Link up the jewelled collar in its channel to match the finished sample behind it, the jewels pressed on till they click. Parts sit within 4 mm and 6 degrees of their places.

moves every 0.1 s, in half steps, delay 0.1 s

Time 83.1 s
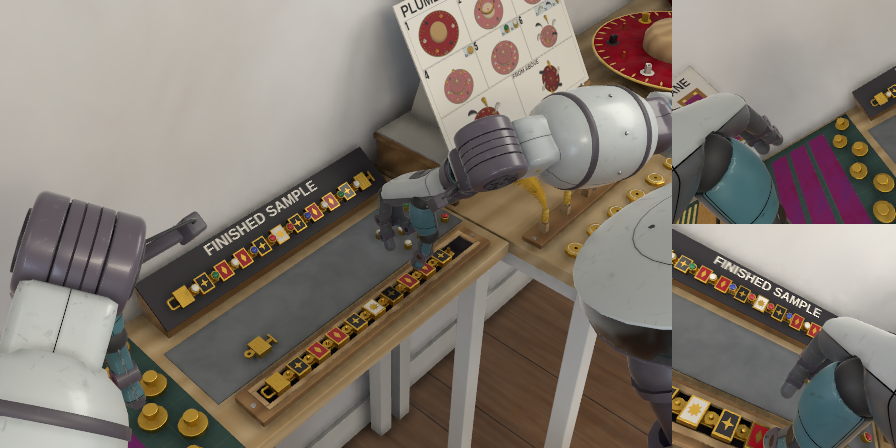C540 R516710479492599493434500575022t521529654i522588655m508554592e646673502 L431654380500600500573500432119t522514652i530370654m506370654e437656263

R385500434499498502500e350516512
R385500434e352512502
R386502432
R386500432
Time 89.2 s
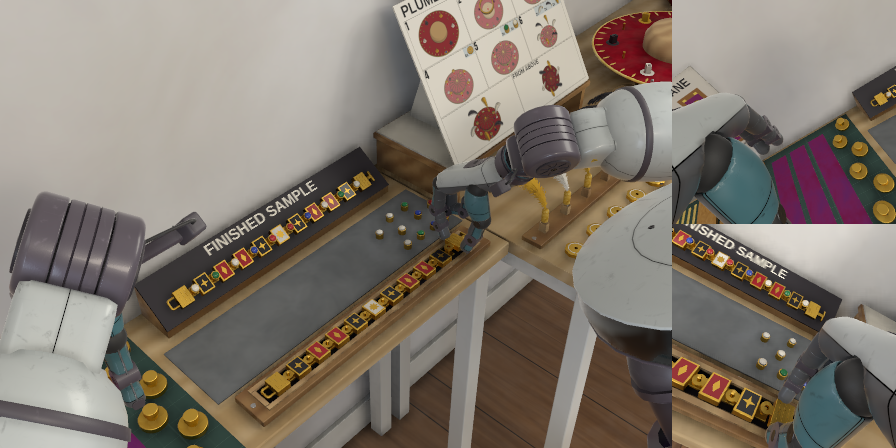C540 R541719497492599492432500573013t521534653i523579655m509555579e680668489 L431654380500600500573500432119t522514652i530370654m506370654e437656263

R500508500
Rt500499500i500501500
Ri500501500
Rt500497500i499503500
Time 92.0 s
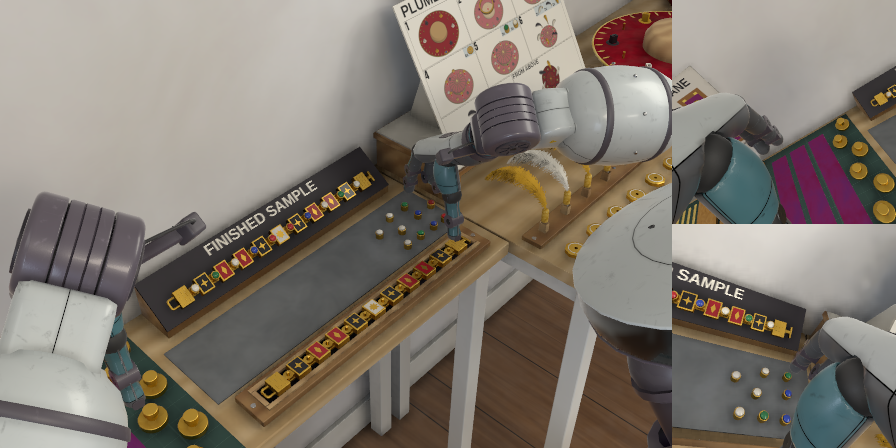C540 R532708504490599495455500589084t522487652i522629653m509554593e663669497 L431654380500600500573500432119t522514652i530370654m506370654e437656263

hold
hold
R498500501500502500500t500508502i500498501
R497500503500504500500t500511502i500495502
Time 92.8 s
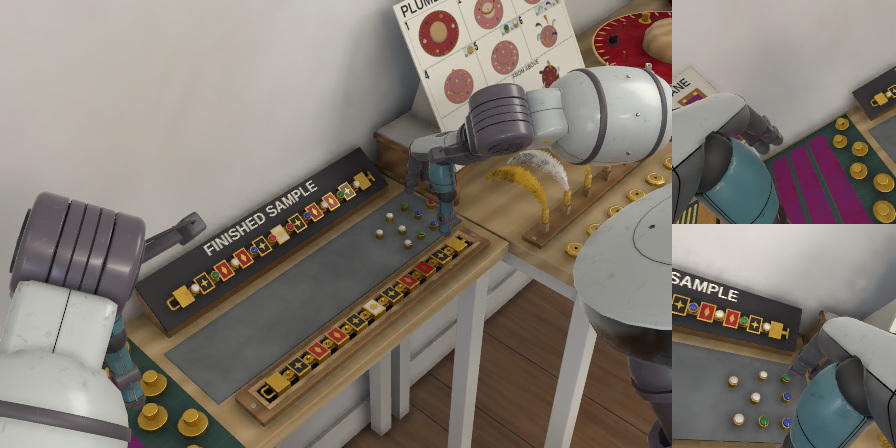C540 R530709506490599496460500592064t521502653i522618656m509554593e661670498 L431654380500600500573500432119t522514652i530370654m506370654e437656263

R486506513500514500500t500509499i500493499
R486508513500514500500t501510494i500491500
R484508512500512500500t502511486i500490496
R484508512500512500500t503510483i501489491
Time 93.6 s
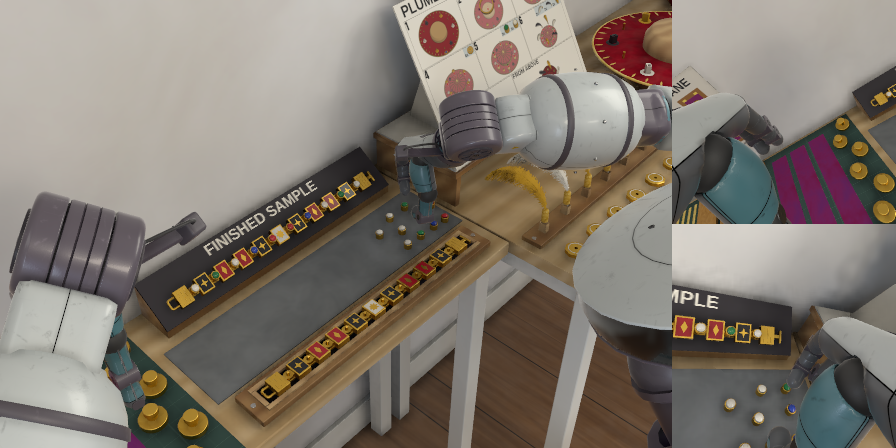C540 R524712511489599497478500598028t525525634i524593638m509554593e651672501 L431654380500600500573500432119t522514652i530370654m506370654e437656263

R484512512500512500500t499508499i501490499
R486512513500514500500t500505500i501495500
R484508512500514500500t500501500i500495500
R485504510500514500500
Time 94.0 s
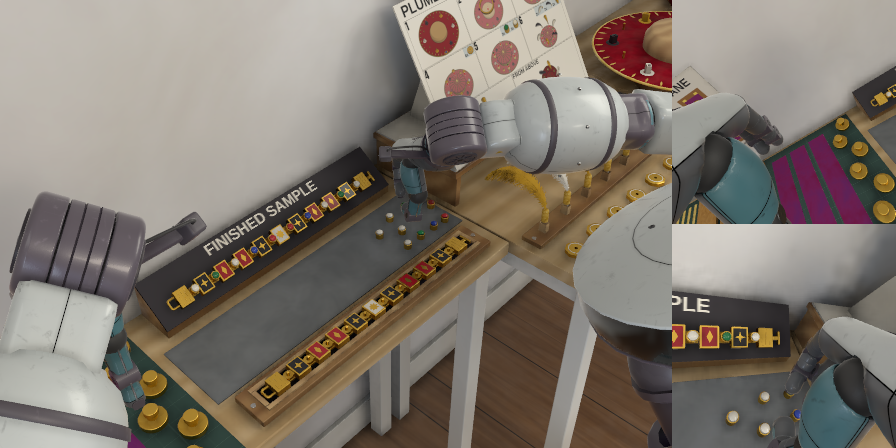C540 R521714513489599498487501599014t524534633i526583635m509554593e646674502 L431654380500600500573500432119t522514652i530370654m506370654e437656263

R486506513500514500500t500500501i500498500
R485512510500512500500t500501500
R486522513501512498500t500500499i500497499m500500499
R487532511501510498500t500500499i500499500m499500500
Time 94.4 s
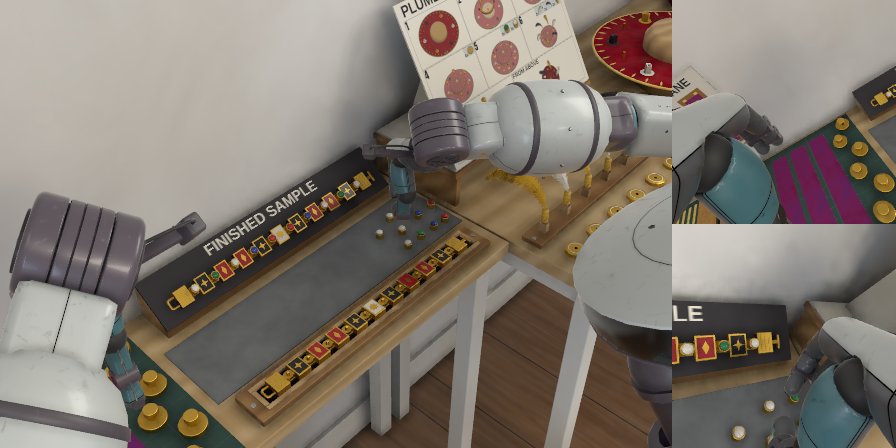C540 R518716516488599499497501600013t524534634i526581635m509554593e640676503 L431654380500600500573500432119t522514652i530370654m506370654e437656263

R490534508500508500500
R495526505502506501500t500502500i500501500m500500501
R498512501i500501500
hold
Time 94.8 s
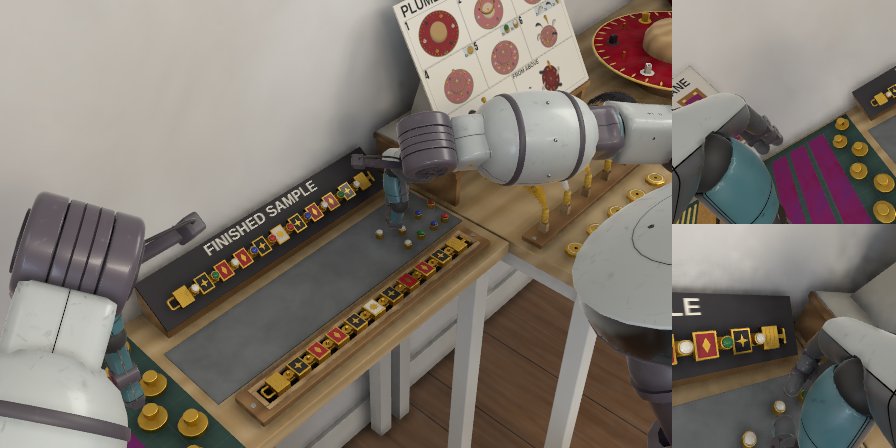C540 R516722517489599500502500600012t524535633i526580635m508554593e637678503 L431654380500600500573500432119t522514652i530370654m506370654e437656263

hold
R500508508
R500516516
R500524515e504502499
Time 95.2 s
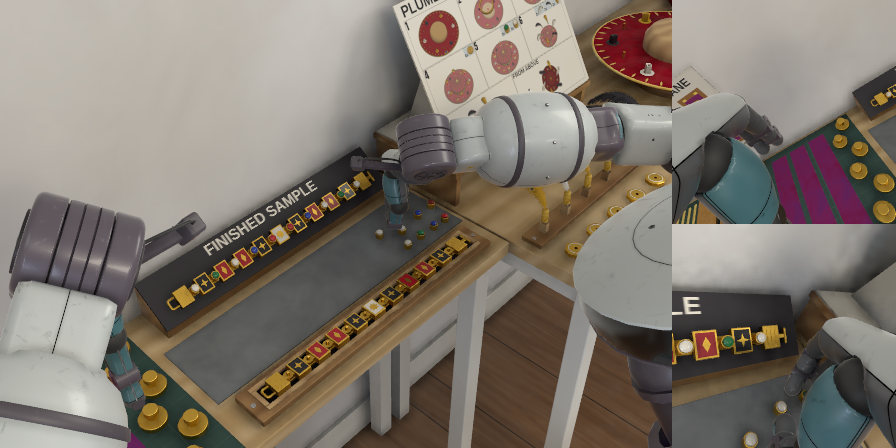C540 R516723518489599500502500600011t524536633i526581635m509554593e636679503 L431654380500600500573500432119t522514652i530370654m506370654e437656263

R500528508i500499500e504502499
R499524504t500504500i500495500
R500518500
R498508499i501495500
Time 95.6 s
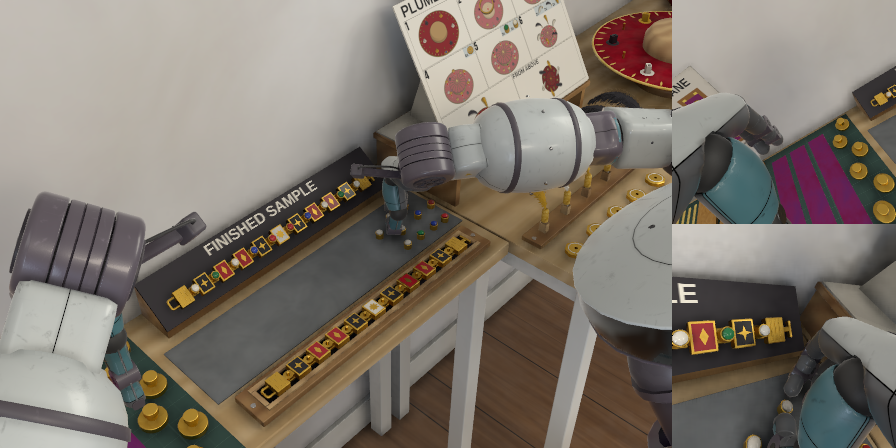C540 R516728520489599500502500600008t524537633i526578635m509554593e637680503 L431654380500600500573500432119t522514652i530370654m506370654e437656263

Rt500502500i501496500
R500504500i501496501
Rt500502501i500496501
Rt500503501i500496501
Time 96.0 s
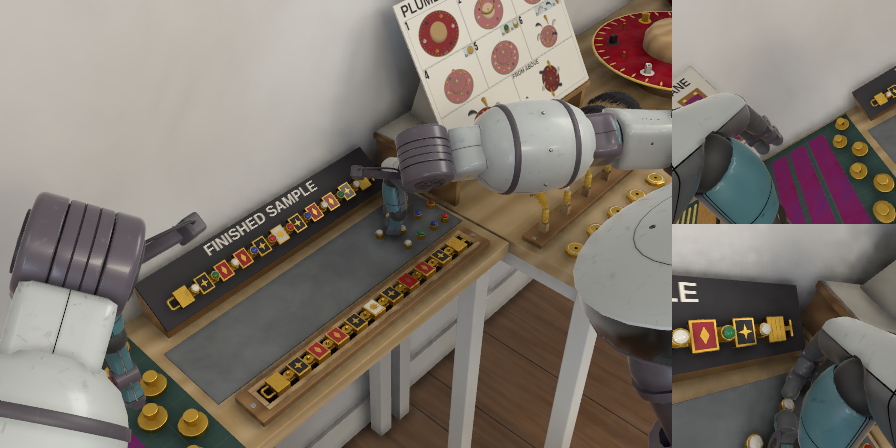C540 R516728520489599500502500600003t524540633i527573635m509554593e637680503 L431654380500600500573500432119t522514652i530370654m506370654e437656263

Rt500499500i499500500
Rt500501499i500498499m500500499
Rt501504498i501496497m500500496
Rt501506497i501494497
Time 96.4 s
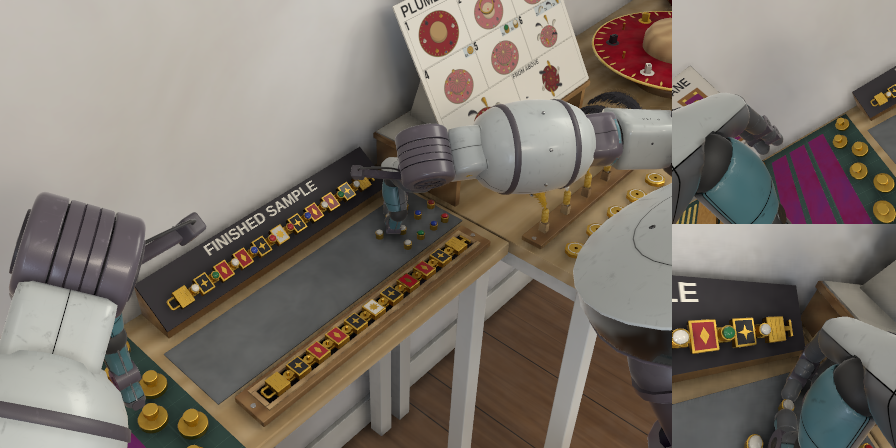C540 R516728520489599500502500600002t524541633i527572635m509554593e637680503 L431654380500600500573500432119t522514652i530370654m506370654e437656263

R500498500t501506498i501495498m500500496
R500490500t500506498i501494498m500500496
R500476500m500500496
R501462498t500504499i501496498m500500496
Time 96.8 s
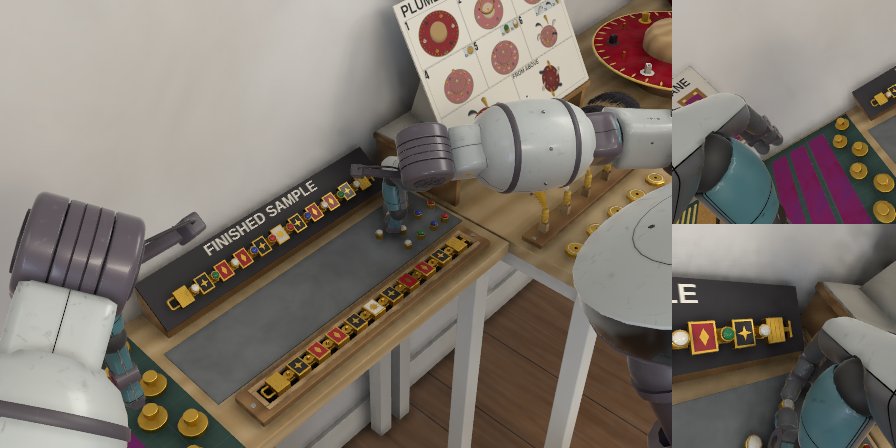C540 R516727520489599500502500600000t524542632i527571635m509554587e637680503 L431654380500600500573500432119t522514652i530370654m506370654e437656263

R503456495501494498500t500502500i500498499m500500496
R512456487501488498500m500500496
R526462472500476500500m500501497
R542472451500460500500
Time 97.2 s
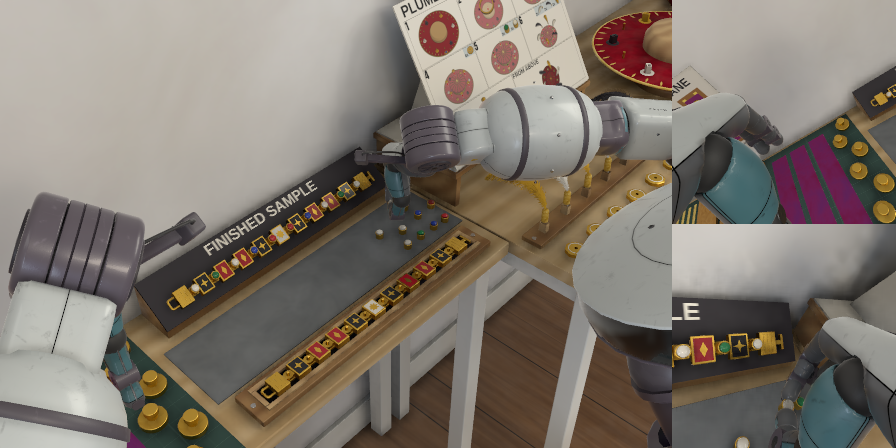C540 R517718518489599500496500600001t524542633i527571635m509555582e638677503 L431654380500600500573500432119t522514652i530370654m506370654e437656263

R557484434500444500500
R564492422498434499500t501504499i501496499
R567502420498434501500t501504498i501496498m500500499
R561512425498438501500t501505498i501495498m500500498
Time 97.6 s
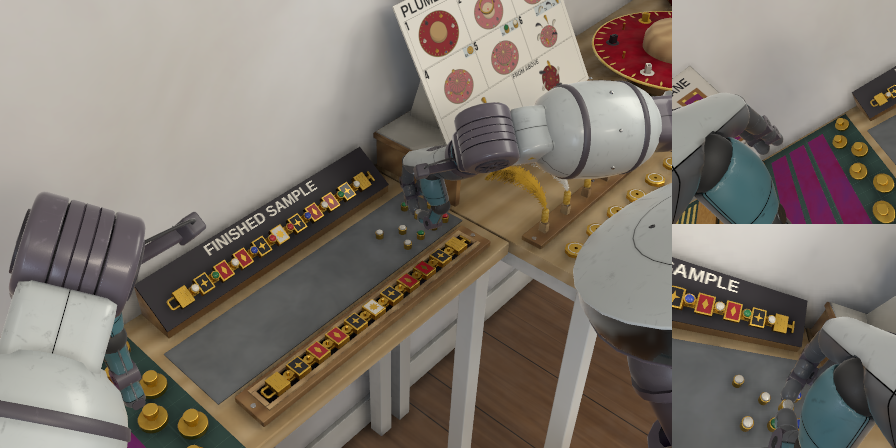C540 R527716507491600497464499593001t524542633i527571635m509555581e657673499 L431654380500600500573500432119t522514652i530370654m506370654e437656263

R549520439498448501500i501495497
R532522457498464501500t500506498i501494497
R519520476498480501500
Rt500507497i501493497
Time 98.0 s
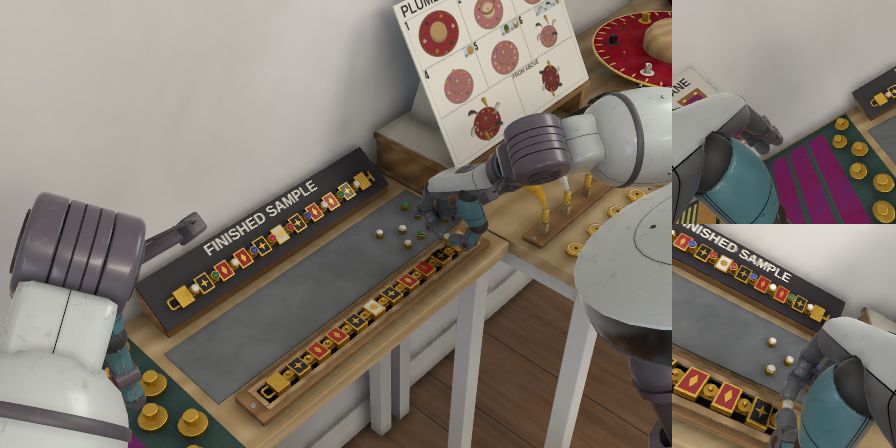C540 R538719494492599494434499575001t524542633i527571635m509555579e675670492 L431654380500600500573500432119t522514652i530370654m506370654e437656263

Rt501505498i501495498
R500500500498498499500t500503499i500497499
Rm500500501
Rm500500502
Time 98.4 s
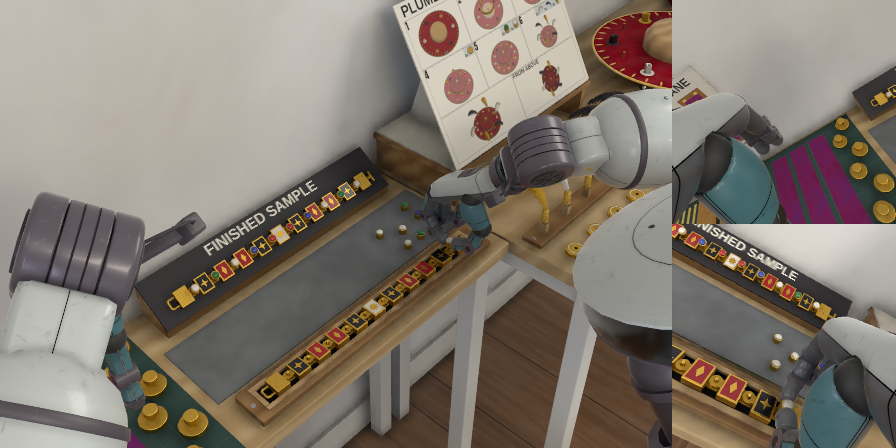C540 R539720493492599493430500572001t524542633i527571636m509555579e677669491 L431654380500600500573500432119t522514652i530370654m506370654e437656263

R500502500
R499506502
R497512505t501502499
R497514505t500501500i500499500
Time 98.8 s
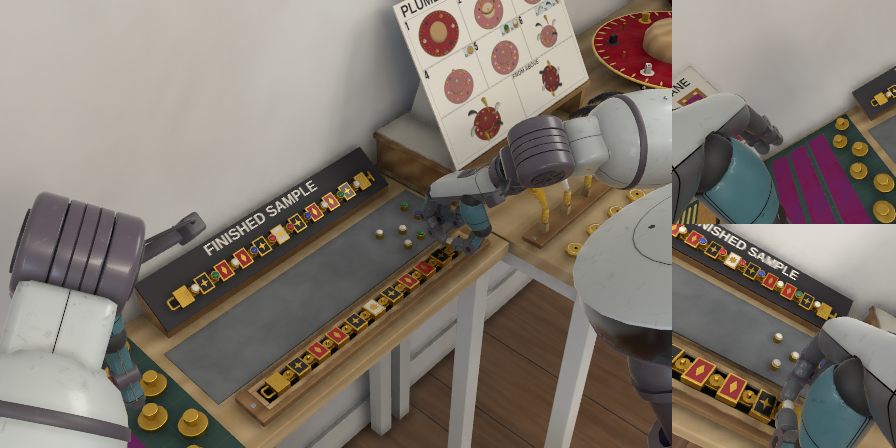C540 R539721493492599493430500572001t524542633i527571636m509555581e677669491 L431654380500600500573500432119t522514652i530370654m506370654e437656263

R499514502t500499500i500501500
R500508500
Rt500499500i500501500
Rt500499500i500501500m500500499
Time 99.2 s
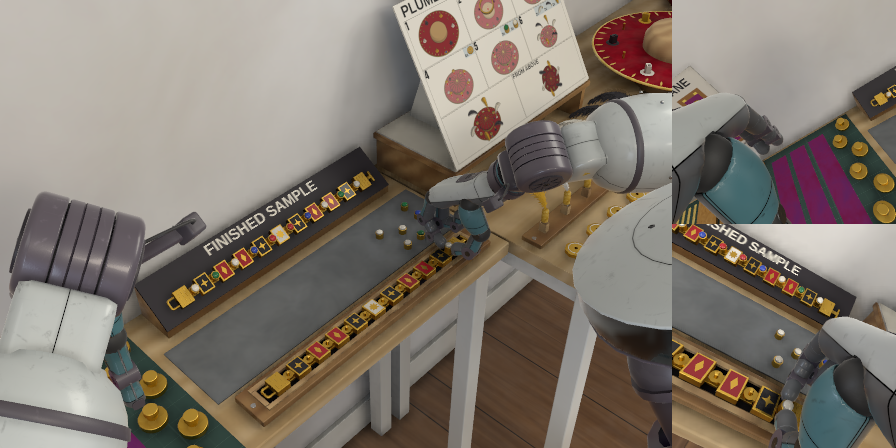C540 R538723494492599492430500572003t524541633i527572636m509555581e677670491 L431654380500600500573500432119t522514652i530370654m506370654e437656263

Rt500497500i500503500
Rt500493500i499509499m500499503
Rt500494500m500500507
Rt500497500m500499509
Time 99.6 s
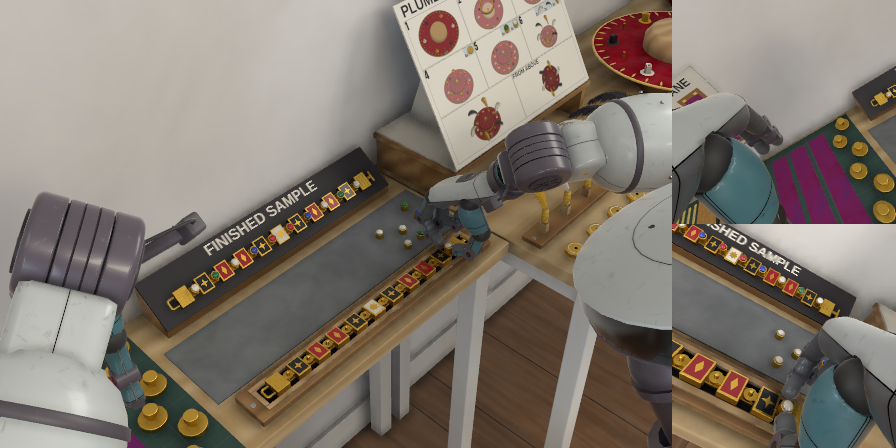C540 R538723494492599492430500572010t524536633i526578635m509555582e677670491 L431654380500600500573500432119t522514652i530370654m506370654e437656263

Rt500501500m500500507
R500494500m500500505
R501484502i500499500m500500503
R498478506m500500502e499488502
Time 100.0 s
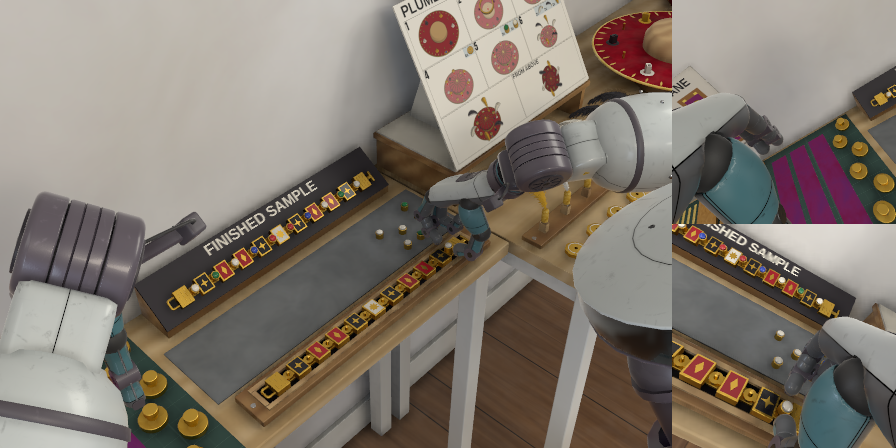C540 R538723494492599492430500572012t524535633i526581635m509554590e677670491 L431654380500600500573500432119t522514652i530370654m506370654e437656263

R491482512
R483490516m500500501
R480498520
R486508515
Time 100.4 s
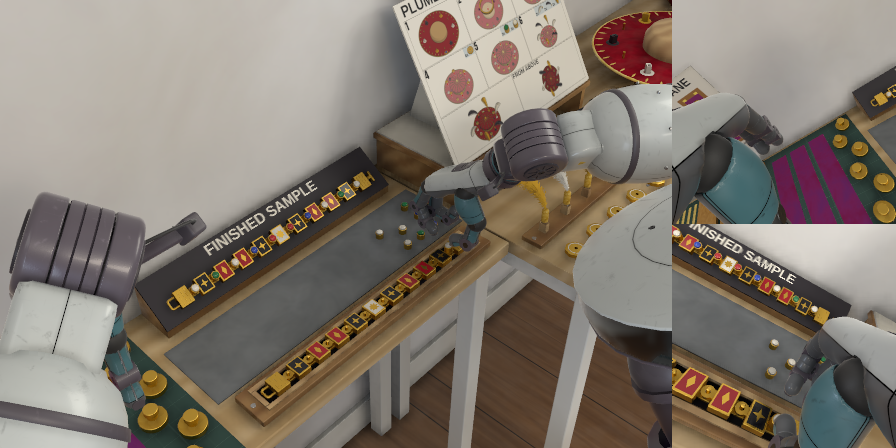C540 R536719496492599492430500572011t524536633i526580635m509554592e675669492 L431654380500600500573500432119t522514652i530370654m506370654e437656263

R494518507
R502522501
R505528497
R504530499t500499502
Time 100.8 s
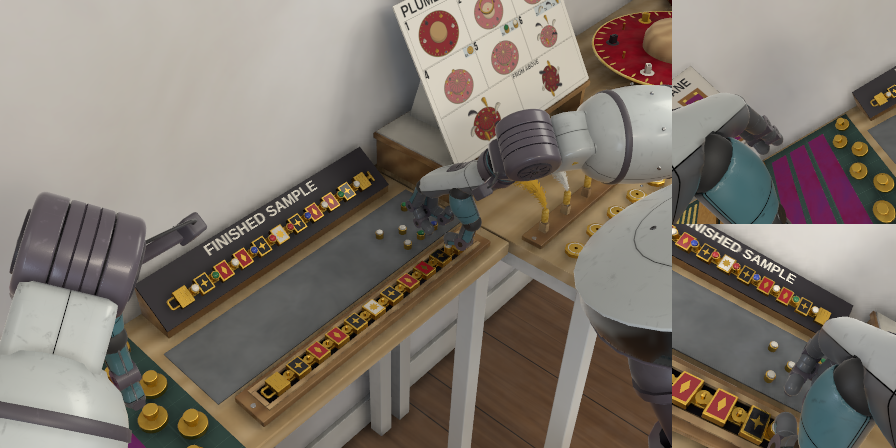C540 R535720497492599493430500572010t524537631i526580635m509554593e674670493 L431654380500600500573500432119t522514652i530370654m506370654e437656263

Rt500497503
R500524500t500496504
Rt500495505
Rt499495506
R500520500t499494506
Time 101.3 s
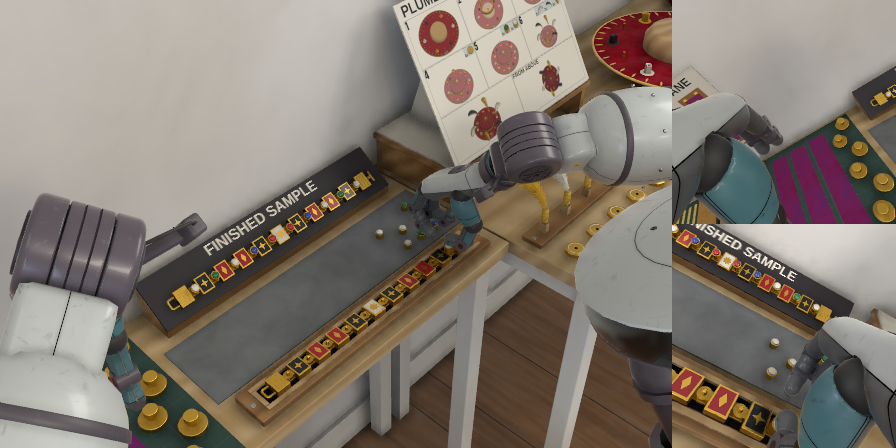C540 R536721497492599492430500572008t525538629i526580635m509554593e674670492 L431654380500600500573500432119t522514652i530370654m506370654e437656263

R500506500t499494507
R498492501t499493507
R490480506500504500500t499493507
R477472510502506501500t499494505
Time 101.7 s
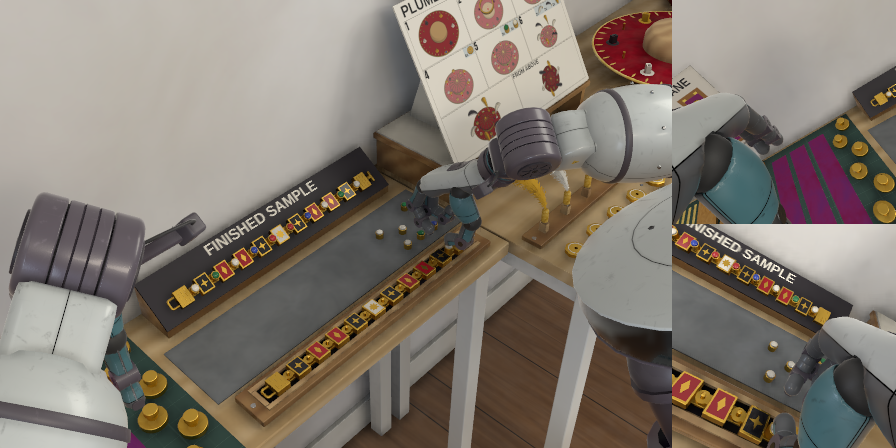C540 R535720498492599492430500572012t524535635i526580635m509554593e674670492 L431654380500600500573500432119t522514652i530370654m506370654e437656263

R453476521501512502500t500500499
R430492531500516500500t501504496e420512535
R417514540500518500500
R417528538502518501500
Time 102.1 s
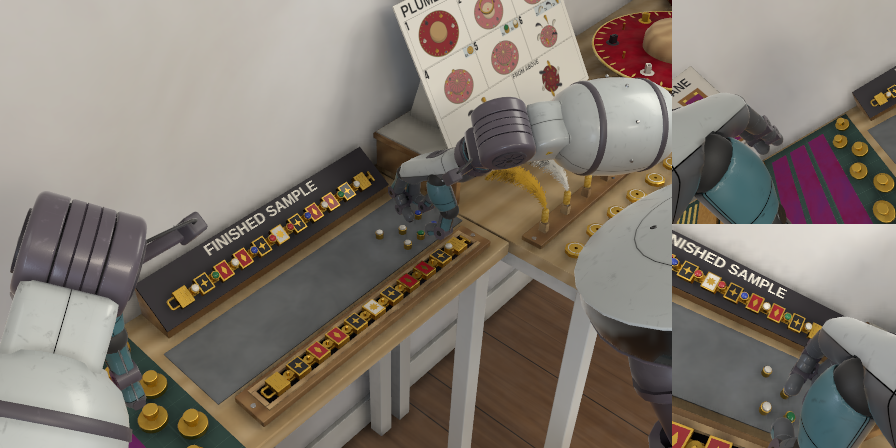C540 R524716502491599492437500578013t524534635i526580635m509554593e664671497 L431654380500600500573500432119t522514652i530370654m506370654e437656263

R439534527502514501500
R460526516502508501500
R483514508502504501500
hold
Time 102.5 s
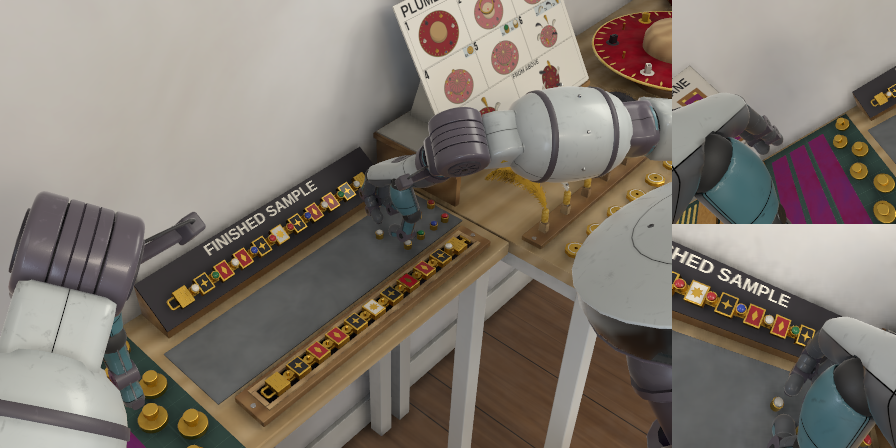C540 R513722507491599494444500583012t524535634i526580635m509554593e649676501 L431654380500600500573500432119t522514652i530370654m506370654e437655263

R500500500
hold
hold
R492508506
R487516511
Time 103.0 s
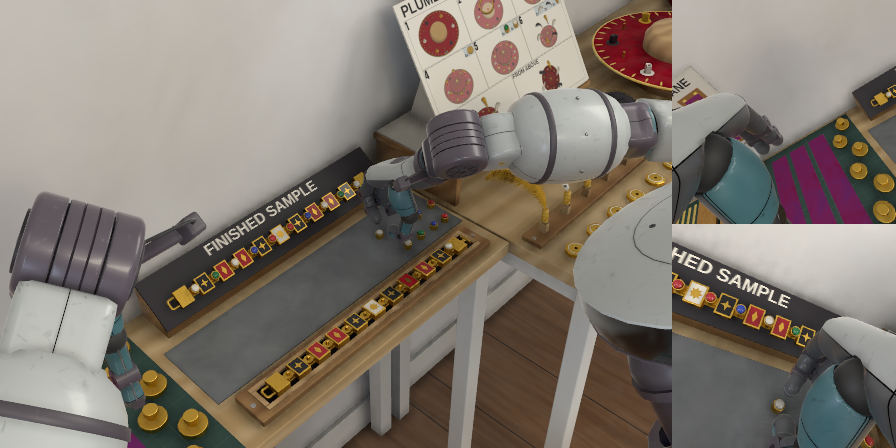C540 R513722507491599494444500583012t524535634i526580635m509554593e648676501 L431654380500600500573500432119t522514652i530370654m506370654e437655263

R487524509
R492528506i500499500
R497526503t500503499i501495500
R500518500
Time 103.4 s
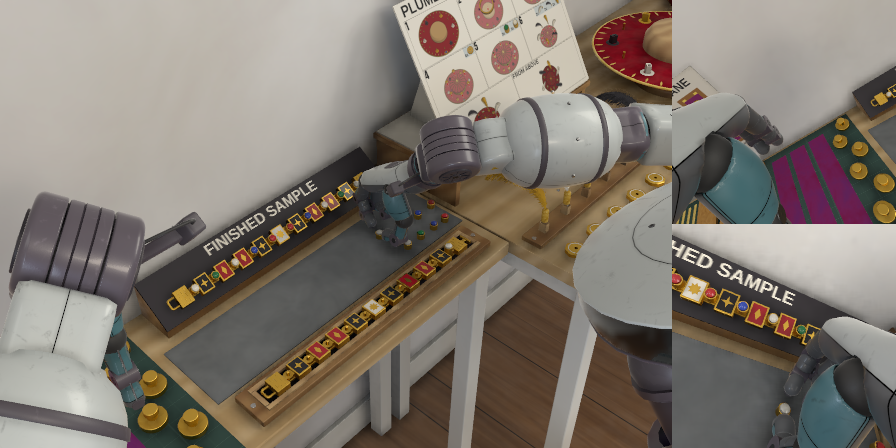C540 R511725509491599494444500583012t524535634i526580635m509554593e646678501 L431654380500600500573500432119t522514652i530370654m506370654e437655263

R500510500t500504500i501495500
Ri500496500
Ri500496501
Rt500502500i500496500
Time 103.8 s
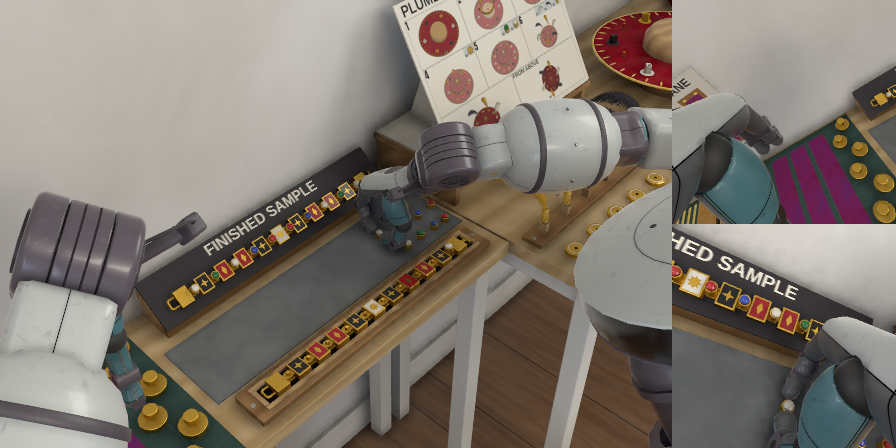C540 R510728509490599494444499583005t524539633i527574635m509554593e646679501 L431654380500600500573500432119t522514652i530370654m506370654e437655263

Rt500503500i501496500
Rt500499500i500499500
Rt500502499i500498499m500500499
Rt500504498i500496498m500499496
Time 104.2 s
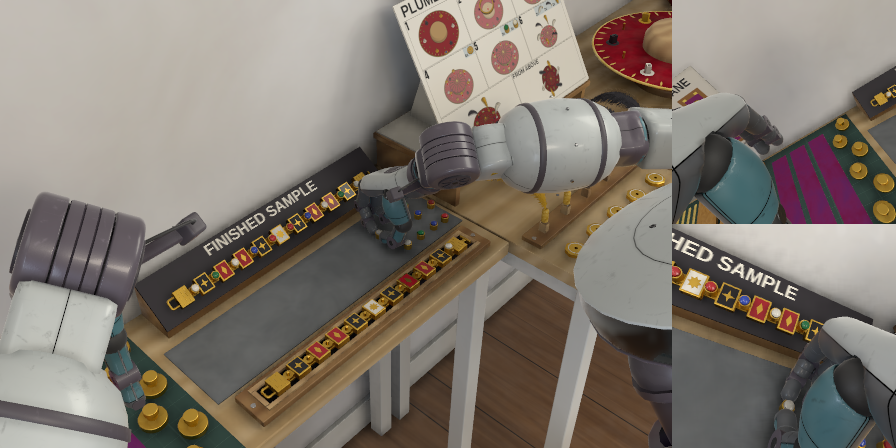C540 R510728509490599494444499583002t524541633i527571635m509554593e646679501 L431654380500600500573500432119t522514652i530370654m506370654e437655263

Rt501506498i501495497
R502498499i501495498m500500496
R502488499t501506498i501494498m500500496
R502474501m500500496
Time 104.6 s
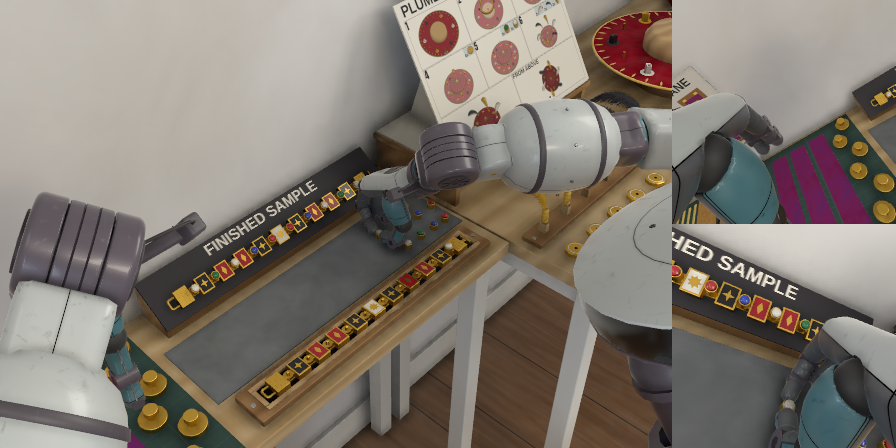C540 R510728509490599494444499583000t524542632i527570634m509554589e646679501 L431654380500600500573500432119t522514652i530370654m506370654e437655263

R500464500t501505499i501495498m500500496
R502458494t501503500i501497499m500500496e499478504
R506456485500498500500t501502500i500498499m500500496
R515460469500494500500m500501497
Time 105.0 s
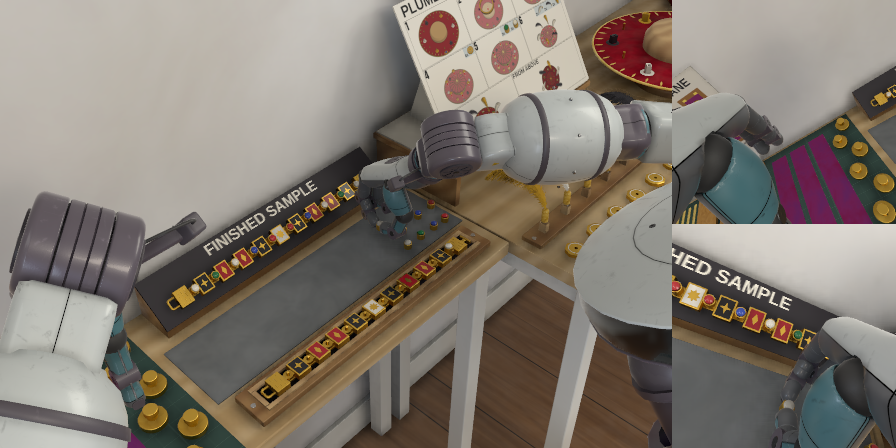C540 R511723509490599494444499583000t524542632i527570635m509554584e646677501 L431654380500600500573500432119t522514652i530370654m506370654e437655263

R525474445500490500500
R532486426501488498500m500501500
R539494415499486498500
R538504413498484499500t501504499i501497499
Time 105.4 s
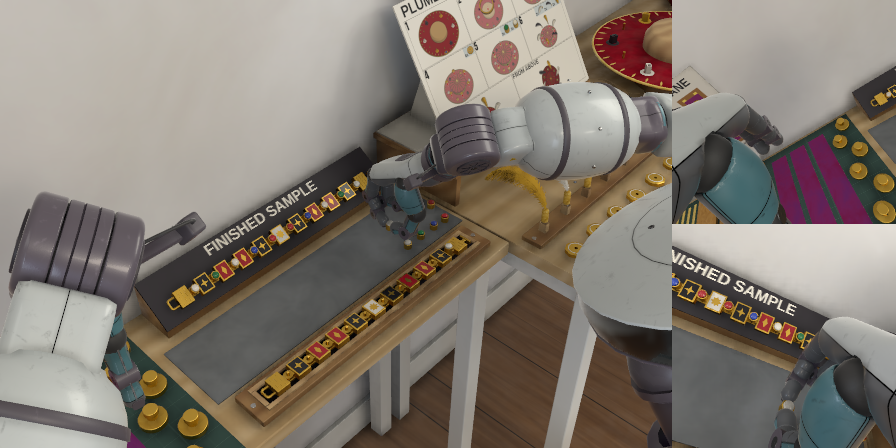C540 R515716499491599494439499580001t524541633i527571635m509555581e651674501 L431654380500600500573500432119t522514652i530370654m506370654e437656263

R537514417498486499500t501504498i501496498m500500499
R529520431498488499500t501505498i501495498m500501498
R521522454498492499500t501505498e514496493
R511518476e509496496
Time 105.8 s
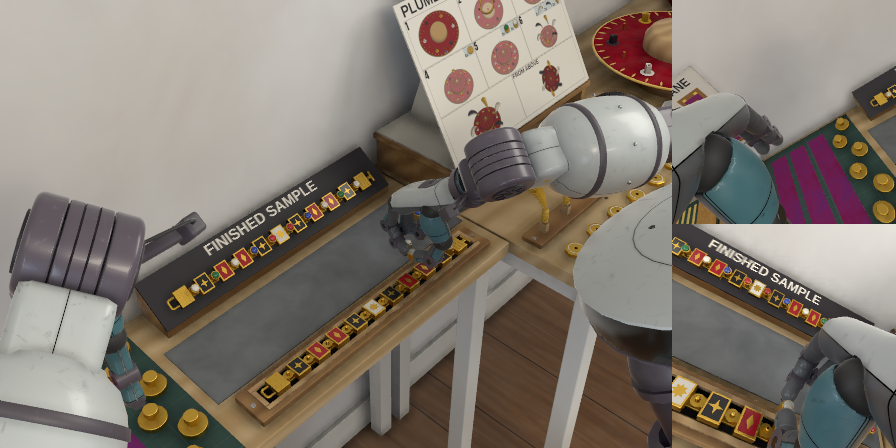C540 R523718482491599493432499573001t524542633i527570635m509555580e657674499 L431654380500600500573500432119t522514652i530370654m506370654e437656263

R503508490t501504498i501496498m500500499
Rt500502499i500498499m500499500
R500500500t501502499m500499501
Rm500499502
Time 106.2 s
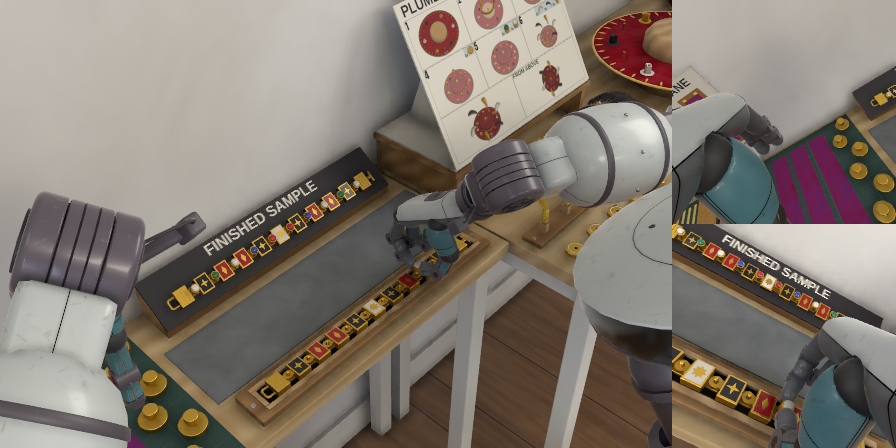C540 R524720479492599493431500572001t524541633i528570635m509556579e658674498 L431654380500600500573500432119t522514652i530370654m506370654e437655263

R500500500m500500502
R498502499
R496504499
R498506501
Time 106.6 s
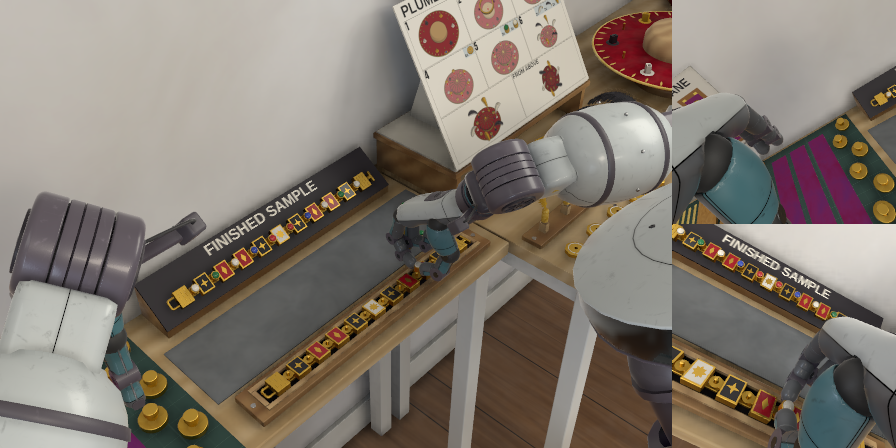C540 R524720479492599492431500572001t525541633i527570635m509555581e658674498 L431654380500600500573500432119t522514652i530370654m506370654e437655263

R497508503
R499510504t500501500i500499500
R499512502t500499500i500501500
R502508501
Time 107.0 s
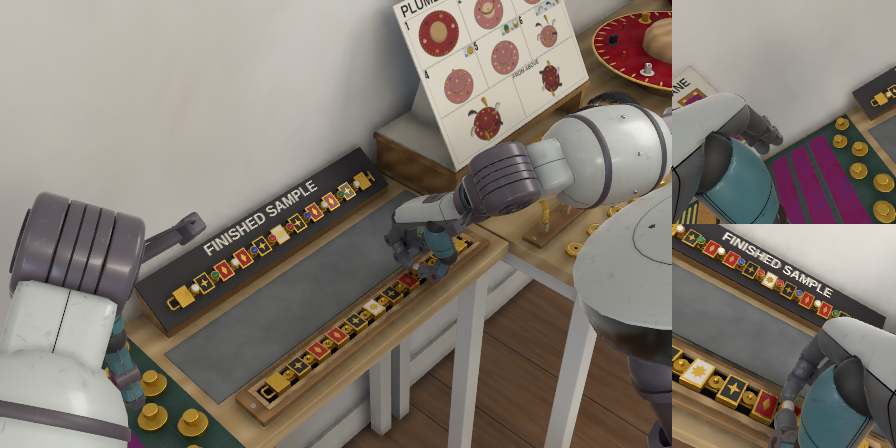C540 R524722480492599492431500572001t525541633i527571635m509555581e658674499 L431654380500600500573500432119t522514652i530370654m506370654e437655263

R502504501t500499500i500501500
Rt500499500i500501500
Rt500497500i499503500
Rt500493500i499509500m500499503
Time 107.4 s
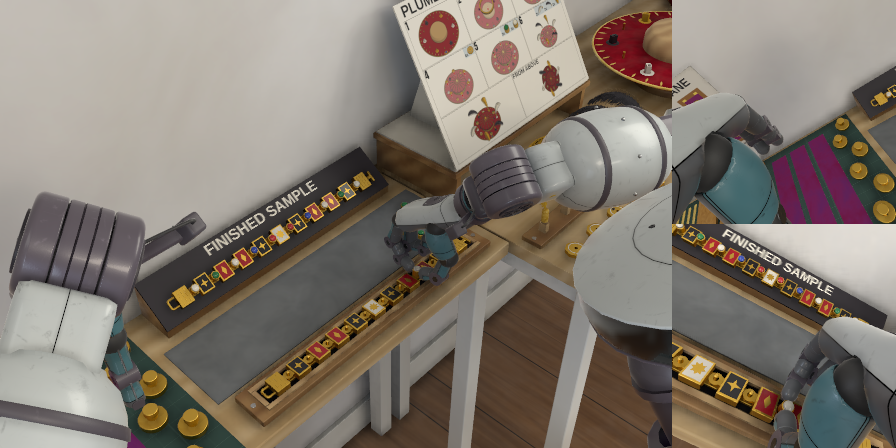C540 R524723480492599492431500572004t524540633i527572636m509555581e658675498 L431654380500600500573500432119t522514652i530370654m506370654e437655263

Rt500495500m500499507
Rt500498500m500499509
Rt500501500m500500507
R500494500m500500505
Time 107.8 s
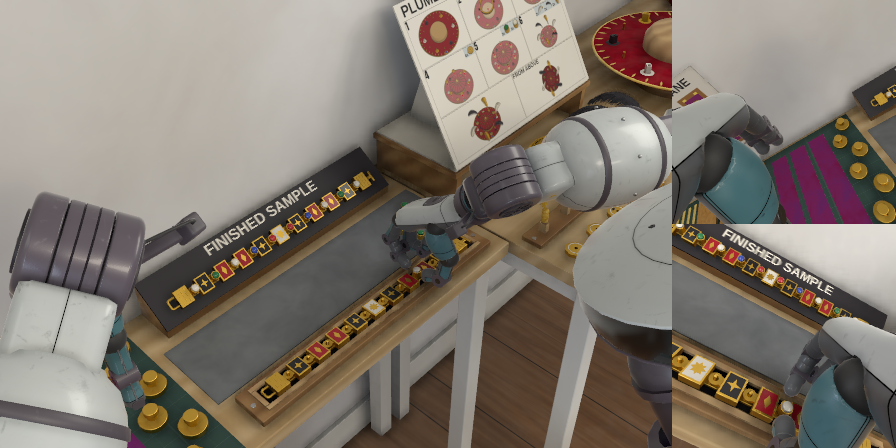C540 R524723480492599492431500572012t524534633i526581636m509554588e658675498 L431654380500600500573500432119t522514652i530370654m506370654e437655263

R500486500
R497480505
R491480512
R485488519
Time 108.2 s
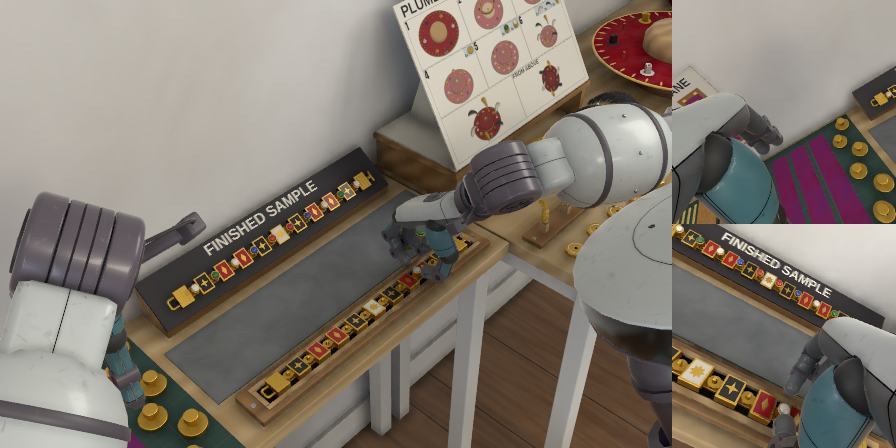C540 R524721480492599492431500572012t524535633i526581636m509554592e658674499 L431654380500600500573500432119t522514652i530370654m506370654e437655263

R480498520
R486508515
R494516507
R502522501
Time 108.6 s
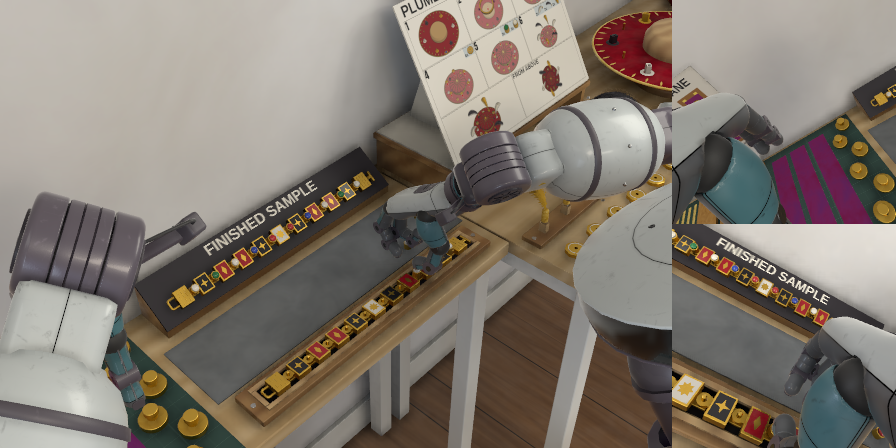C540 R520720483492599492431500572012t524535633i526581636m509554592e655675499 L431654380500600500573500432119t522514652i530370654m506370654e437655263

R505528497t500500501
R504530499
hold
Rt499496504
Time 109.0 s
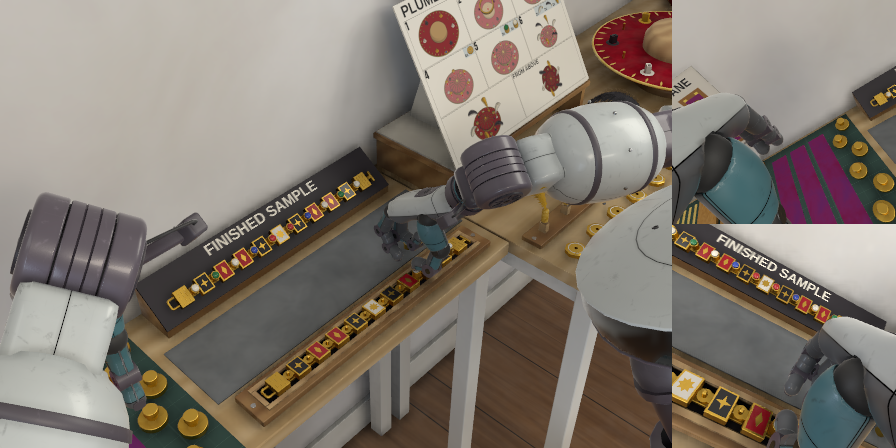C540 R521721483491599492431500572008t525539629i526581636m509554592e656675499 L431654380500600500573500432119t522514652i530370654m506370654e437655263

Rt499495505
Rt499495506
R499520502t498494506
R499506502t498494507
R501492502502498499500t498493508
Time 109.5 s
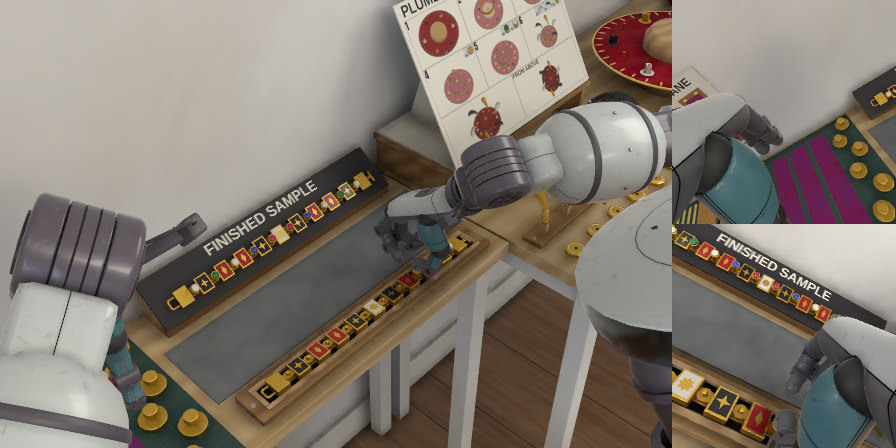C540 R521721483492599492431500572008t525538630i526581636m509554592e656675499 L431654380500600500573500432119t522514652i530370654m506370654e437656263

R508480510502494501500t498493507
R515472523502490501500t498494505
R527476545502482501500t500499500
R537486564500474500500t501503497
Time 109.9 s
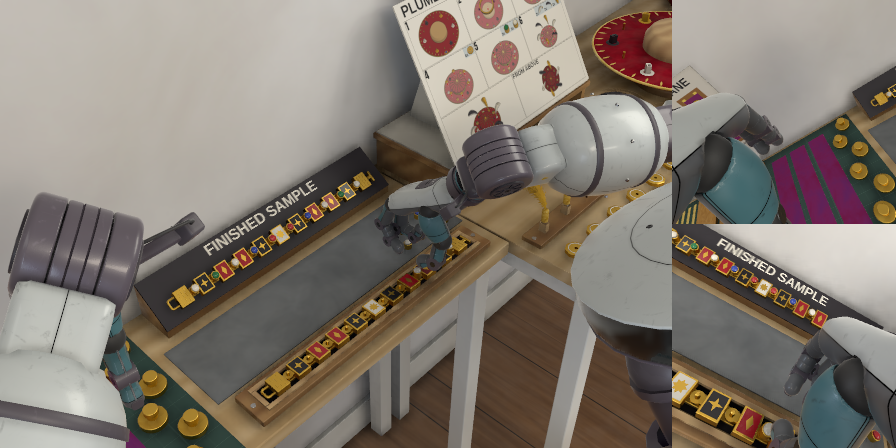C540 R522718485492599492429500570015t523532637i526581636m509554592e658673499 L431654380500600500573500432119t522514652i530370654m506370654e437656263

R544498582498466499500t501504496
R547502589498464501500t501504497e568478470
R547516589499464502500e557480474
R543528580499468502500
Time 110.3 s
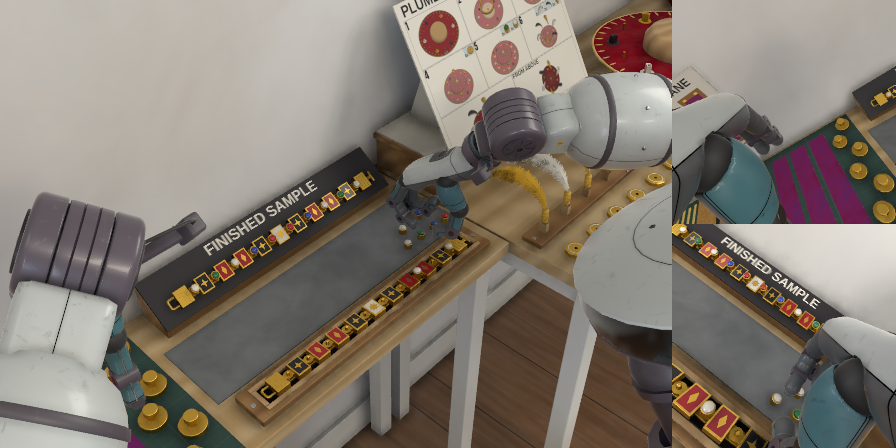C540 R530716500495599491415500553012t524535634i526581636m509554592e671670494 L431654380500600500573500432119t522514652i530370654m506370654e437656263

R532532558499476502500
R519526536499486502500
R508514517500494500500
hold
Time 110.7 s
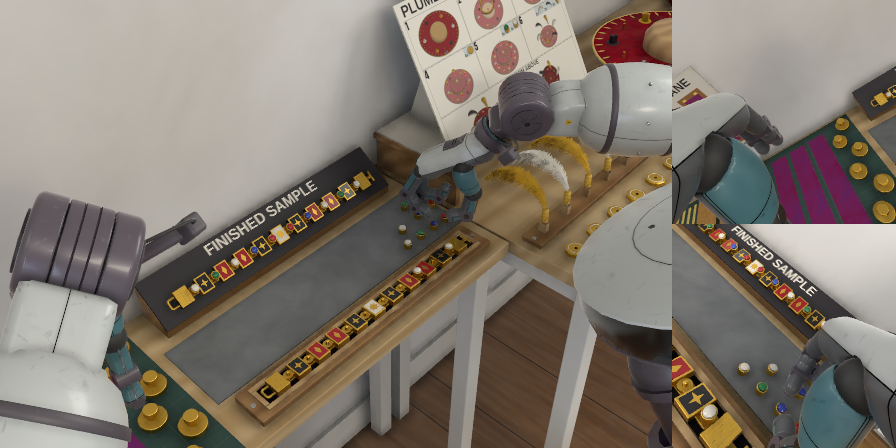C540 R537721513495599490407499537011t524536634i526581636m509554592e677669491 L431654380500600500573500432119t522514652i530370654m506370654e437656263

R500500500
R500500500500500500500
hold
hold
R492508500
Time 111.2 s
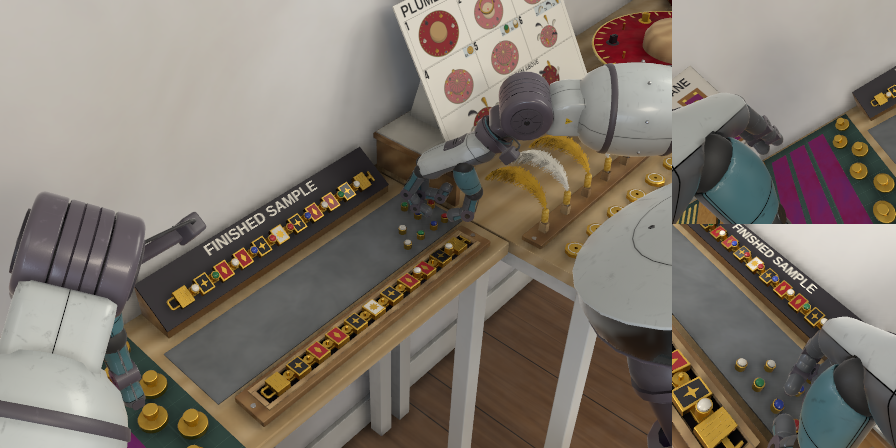C540 R537722514495599490407499536011t524536634i526581636m509554592e677669491 L431654380500600500573500432119t522514652i530370654m506370654e437656263

R484516500
R484524500
R489528501i500498500
R496526501t500503500i500494500
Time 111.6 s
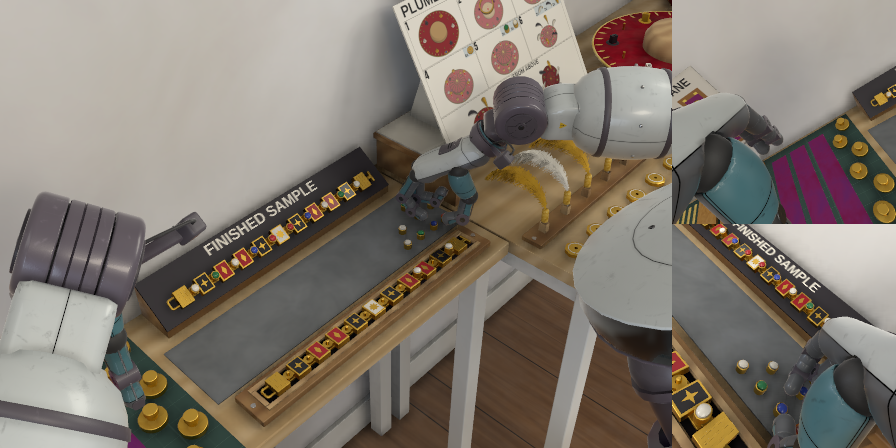C540 R535724514495599490407499536011t524536634i526581636m509554592e674670492 L431654380500600500573500432119t522514652i530370654m506370654e437656263

R498518501
R500512500t500503500i501494500
Rt500503500i501494500
Ri501494500
